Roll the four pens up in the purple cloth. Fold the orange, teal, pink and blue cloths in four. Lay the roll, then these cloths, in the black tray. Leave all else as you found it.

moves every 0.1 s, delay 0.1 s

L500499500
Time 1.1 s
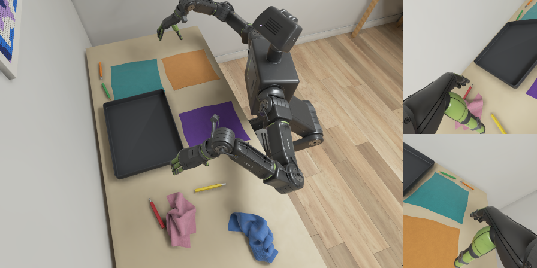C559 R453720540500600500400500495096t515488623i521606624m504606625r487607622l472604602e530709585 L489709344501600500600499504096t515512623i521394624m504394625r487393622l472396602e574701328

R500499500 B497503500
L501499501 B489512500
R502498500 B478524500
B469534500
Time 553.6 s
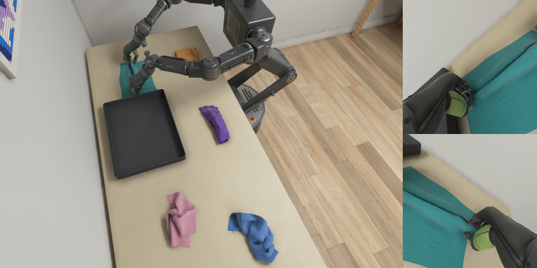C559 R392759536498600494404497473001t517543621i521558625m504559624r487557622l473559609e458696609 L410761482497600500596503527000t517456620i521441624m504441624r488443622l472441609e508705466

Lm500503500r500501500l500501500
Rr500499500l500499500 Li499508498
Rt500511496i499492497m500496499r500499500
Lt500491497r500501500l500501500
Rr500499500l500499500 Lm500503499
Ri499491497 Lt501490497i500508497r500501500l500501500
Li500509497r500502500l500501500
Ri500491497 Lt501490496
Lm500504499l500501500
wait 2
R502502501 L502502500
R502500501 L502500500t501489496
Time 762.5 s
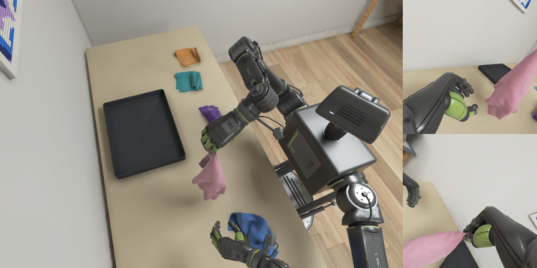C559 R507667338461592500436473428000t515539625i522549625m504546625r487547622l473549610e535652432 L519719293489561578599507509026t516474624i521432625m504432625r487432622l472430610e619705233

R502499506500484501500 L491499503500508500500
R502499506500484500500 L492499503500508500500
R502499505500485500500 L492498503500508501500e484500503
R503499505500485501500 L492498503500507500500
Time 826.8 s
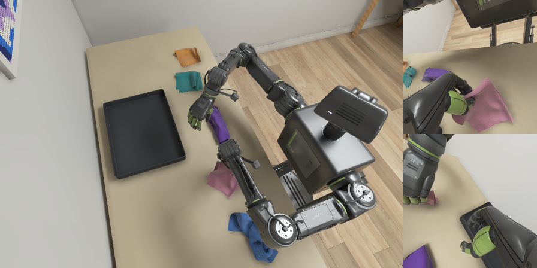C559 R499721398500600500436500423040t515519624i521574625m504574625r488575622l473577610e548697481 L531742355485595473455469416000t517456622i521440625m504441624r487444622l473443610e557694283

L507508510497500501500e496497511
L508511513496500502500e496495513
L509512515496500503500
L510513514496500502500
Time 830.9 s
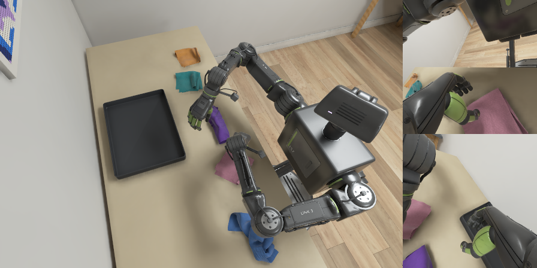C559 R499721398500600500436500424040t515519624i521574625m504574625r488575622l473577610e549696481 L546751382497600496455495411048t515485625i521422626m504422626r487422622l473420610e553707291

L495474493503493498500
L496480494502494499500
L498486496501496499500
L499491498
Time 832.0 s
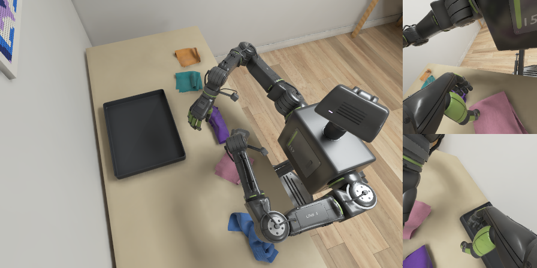C559 R499721398500600500436500424040t515519624i521574625m504574625r488575622l473577610e549695481 L543739379500600500465500406048t515485625i521422626m504422626r487422622l473420610e555701287

hold
hold
L501498495500496500500
L500496490500491500500
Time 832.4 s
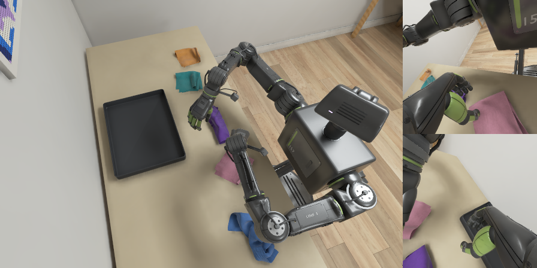C559 R499721398500600500436500424040t515519624i521574625m504574625r488575622l473577610e549695481 L543739379500600500467500405048t515485625i521422626m504422626r487422622l473420610e555701286

L499495483500486500500
L499494479500483500500
L499494477500482500500e514488474
L499495477500481500500e516485474
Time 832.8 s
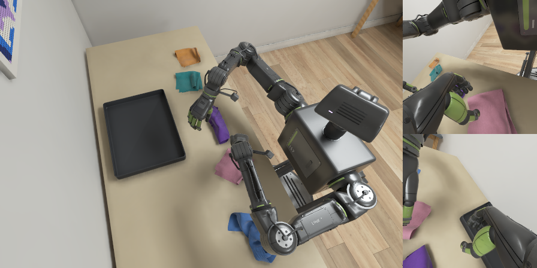C559 R499721398500600500436500424040t515519624i521574625m504574625r488575622l473577610e549696481 L542737371500600500491500400048t515485625i521422626m504422626r487422622l473420610e560698276

L498496478500481500500
L498495478500481500500
L499496478500481500500
L499497478500481500500
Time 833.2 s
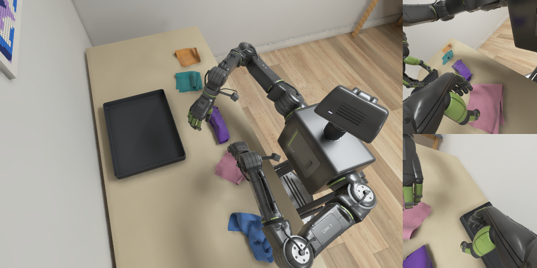C559 R499721398500600500436500424040t515519624i521574625m504574625r488575622l473577610e549696481 L541736362500600500516500401048t515485625i521422626m504422626r487422622l473420610e565694268

L499497478500482500500
L499497478500482500500
L498498477500481500500
L498499478500481500500
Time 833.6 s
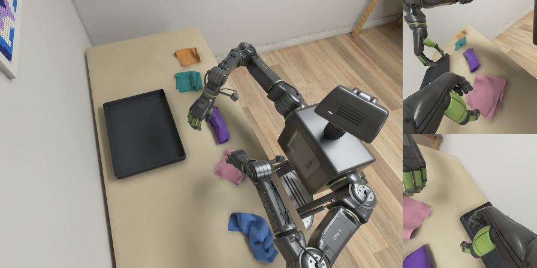C559 R499721398500600500436500424040t515519624i521574625m504574625r488575622l473577610e549696481 L540735352500600500547500412048t515485625i521422626m504422626r487422622l473420610e574689257

L499498478500481500500e516489489
L499499478499481500500e515490490
L499499478499481500500e514492491
L499499478500481500500e514494491
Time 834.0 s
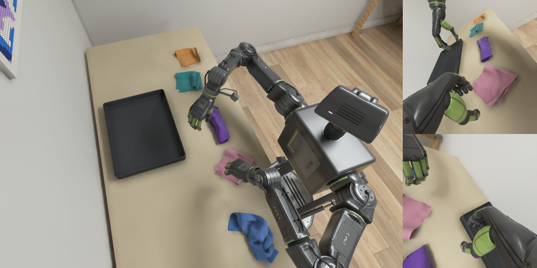C559 R499721398500600500436500424040t515519624i521574625m504574625r488575622l473577610e549696481 L539735343500600500567500426048t515485625i521422626m504422626r487422622l473420610e580686253

L498499479500482500500e512496492
L499500479500482500500e511496494
L499501478500481500500
L499502478500481500500
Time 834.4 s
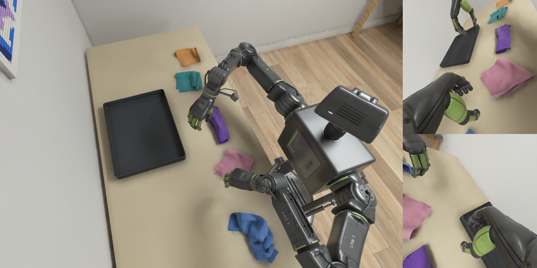C559 R499721398500600500436500424040t515519624i521574625m504574625r488575622l473577610e549696481 L537735333500600500587500451048t515485625i521422626m504422626r487422622l473420610e587684249

L498503478500481500500
L499503479500481500500
L499503479500481500500
L499504479500482500500
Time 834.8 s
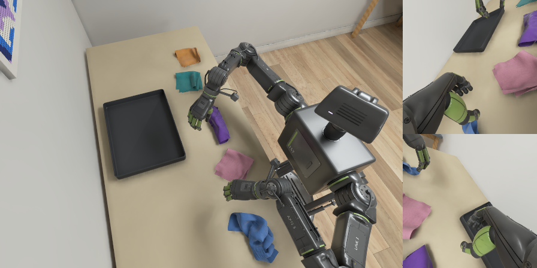C559 R499721398500600500436500424040t515519624i521574625m504574625r488575622l473577610e549696481 L536737324499600500598501478048t515485625i521422626m504422626r487422622l473420610e590684247

L499505479500482500500
L499506479499481500500e502498499
L498507479499481500500e501497500
L498507479500481501500
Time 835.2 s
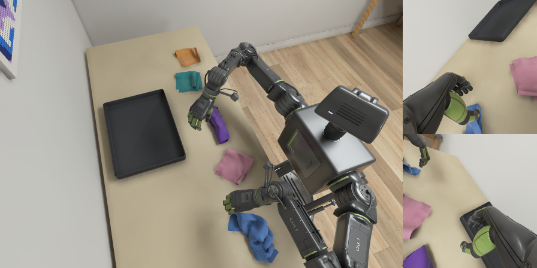C559 R499721398500600500436500424040t515519624i521574625m504574625r488575622l473577610e549696481 L535739316499600500600501503048t515485625i521422626m504422626r487422622l473420610e591684246

L499507479500481501500
L500508479500481500500
L499508479500481500500
L498508480499482500500
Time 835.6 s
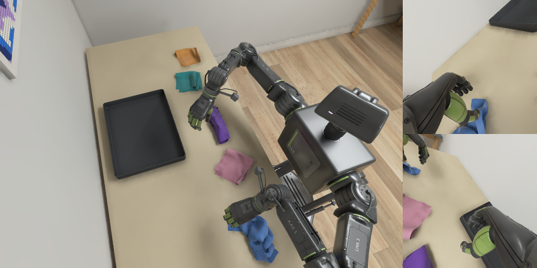C559 R499721398500600500436500424040t515519624i521574625m504574625r488575622l473577610e549696481 L534743306498600500594502535048t515485625i521422626m504422626r487422622l473420610e592686245

L499507483499485500500
L500505488500490500500
L500502494500495501500
hold
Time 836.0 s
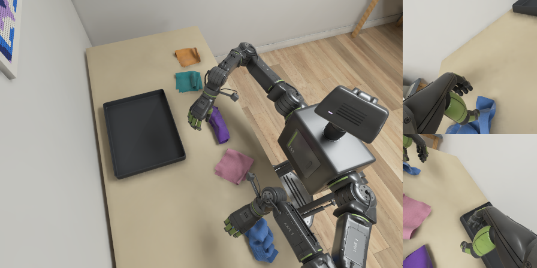C559 R499721398500600500436500424040t515519624i521574625m504574625r488575622l473577610e549696481 L533746300498600499587502550048t515485625i521422626m504422626r487422622l473420610e591687245

hold
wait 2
L502503500500500499500
L503509500501501499500t500499500i500501500m500501500r500501500l500501499
L504515500501501499500e500505499
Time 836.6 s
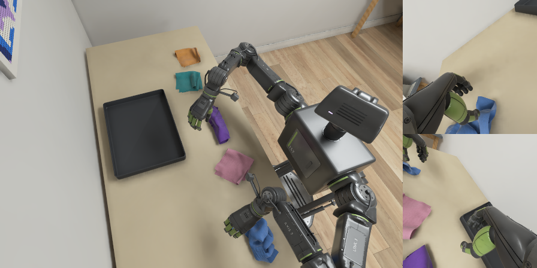C559 R499721398500600500436500424040t515519624i521574625m504574625r488575622l473577610e549696481 L534746301498600499587502550048t515485625i521422626m504422626r487422622l473420610e591688245

L505519501501502498500t500497500
L505520502t500499500i500501500m500501500
L505520501501501499500t500499500
L504516500501501499500
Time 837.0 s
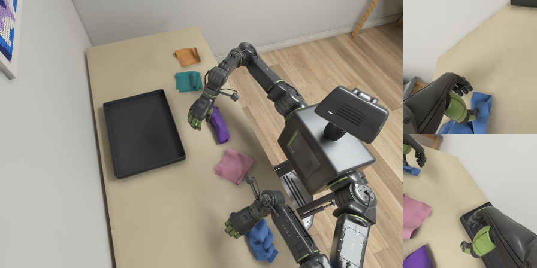C559 R499721398500600500436500424040t515519624i521574625m504574625r488575622l473577610e549696481 L536755301501600500588499547045t515483625i521423626m504423625r487422622l473421609e590692245

L502511499
L501507499
L501504500
L501503500
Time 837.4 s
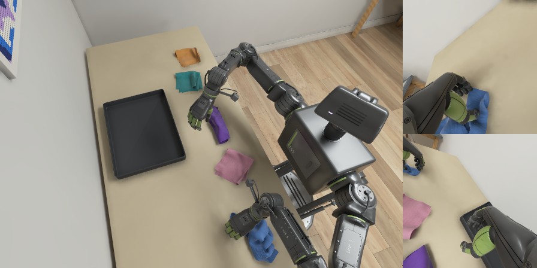C559 R499721398500600500436500424040t515519624i521574625m504574625r488575622l473577610e549696481 L536760301502600501588498547044t515483625i521424626m504423625r487422622l473421609e590694244

L501502499
L501502499
Lt501500500
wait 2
Lt501496500i500503500m500501500r500507500l500507500
Lt501488498i500506499m500503499
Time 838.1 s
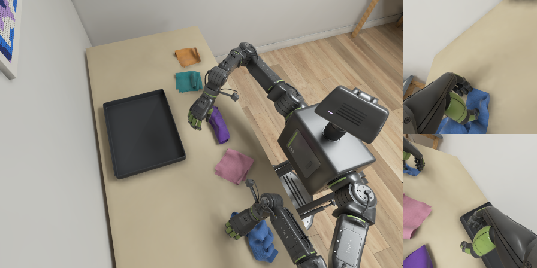C559 R499721398500600500436500424040t515519624i521574625m504574625r488575622l473577610e549696481 L536760301501600501588499547044t515483624i521424626m504424625r487423622l473421609e590695244

Lt502481496i500510498m500505499
Li500509498m500505499r500503500l500503500
Lt501487497i500508499m500506499r500503500l500503500
L501501500t500495500m500504500r500504500l500504500
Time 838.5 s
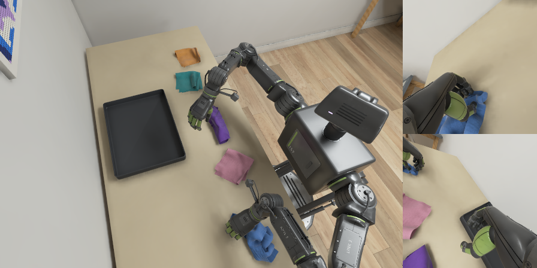C559 R499721398500600500436500424040t515519624i521574625m504574625r488575622l473577610e549696481 L536761301501600501588498547020t516466621i521434624m504429624r487430622l473428609e590695244

L501501500t500496500i500504500m500504500r500504500l500504500
Lt500499500m500503500r500505500l500504500
Lt500500501m500503500r500505500l500504500
Lt499502501l500504500
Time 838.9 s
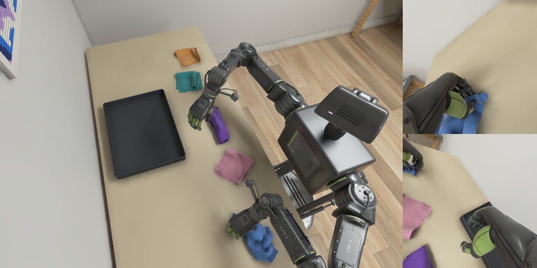C559 R499721398500600500436500424040t515519624i521574625m504574625r488575622l473577610e549696481 L536761301501600501588499547011t516462621i521438623m504434624r487435622l473433609e590695244

Lt499501501
Lt500495499i500504500m500503500r500502500l500502500
Lt500493498i500505500m500504500l500502500
Lt501491497i499506499m500505499r500502500
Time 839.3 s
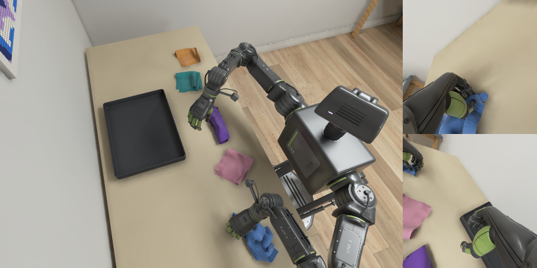C559 R499721398500600500436500424040t515519624i521574625m504574625r488575622l473577610e549696481 L536761301501600501588498547007t516461621i521440623m504436624r487439622l472437609e590695244

Lt501492497i499505499m500505499r500503500l500503500
Lt501493498i500505499
Li500505499r500503500l500503500
Lt501492497i500506498m500503499
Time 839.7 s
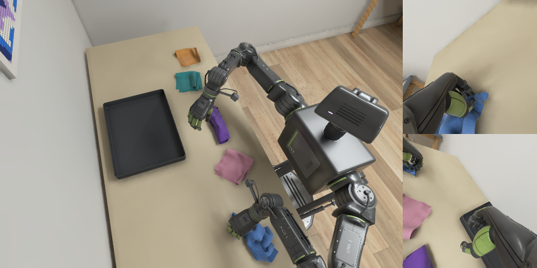C559 R499721398500600500436500424040t515519624i521574625m504574625r488575622l473577610e549696481 L536761301501600501588499547001t516457621i521443624m504440624r487442622l472440609e590695244

Lt501491497m500504499r500502500l500502500
hold
Li500507498
Lr500501500l500501500
Lm500504499
Lt500490496r500501500
Li499508498l500501500
Lr500501500
hold
Lt501489496i499508497m501505499r500502500l500501500
hold
Lt501488496
Li500509497m500505498l500501500
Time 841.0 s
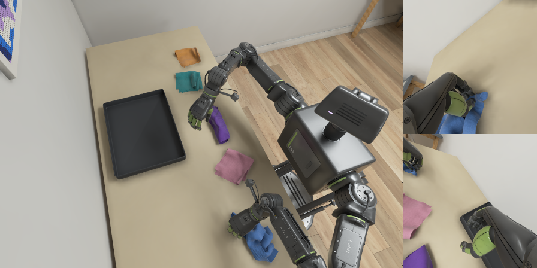C559 R499721398500600500436500424040t515519624i521574625m504574625r488575622l473577610e549696481 L536761301501600501588499547000t516458622i520443625m504442625r487446622l472444609e590695244

hold
Rr500499500l500499500 L501501499t501487495
R500497499500500499500 L501498499r500501500l500501500
R501496498499500499500t500502500 L501494499500501500500
R501494496498500498500t501507499i500498500m500499500r500499500 L500488499499501501500i499510496m500506498
R502494495498501497500t500501500i500501500m501500500l500499500 L500484500499501502500
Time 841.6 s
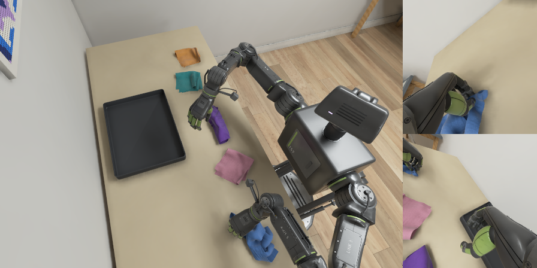C559 R499720398501600500436500424040t515519624i521574625m504574625r488574622l473576610e549696480 L536760301501600501589498546000t516457622i521443625m504442625r487447622l472445609e590695244

R502494495498501497500t500504500i500498500m500498500 L500482500499501502500i499511496e503488500
R502495495497501497500t500499500i500501500m501500500r500499500 L500482500499502502500r500501500l500501500e504488500
R502495495497501497500t500504500i500498500m500499500 L500483500499502502500t501487495e504490500
R502494494497501497500t500499500i500501500r500499500l500499500 L500480500499502502500
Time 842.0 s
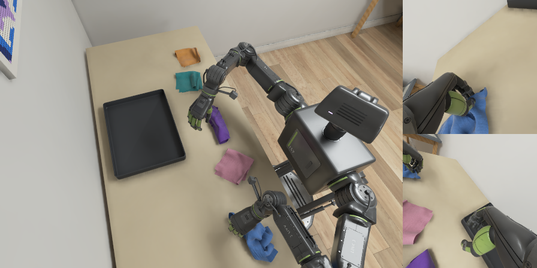C559 R500718395505600496435500424034t515524624i521573625m504573625r488573622l473576610e547695480 L536753301499600499589502545000t516458622i520443625m504443625r487448622l472446609e591690244

R502492490494502494500t500504500i500498500m500499500 L499469499498502505500
R503491486492503492500t500498500i500501500m499500500r500499500l500499500 L499459500497503507500
R504491483491503491500i500498500m500499500 L498454501496504508500e511479500
R504491482491503490500t500498500i500501500m499500500r500499500l500499500 L497454501496505509500t501486495i500512496e512479501
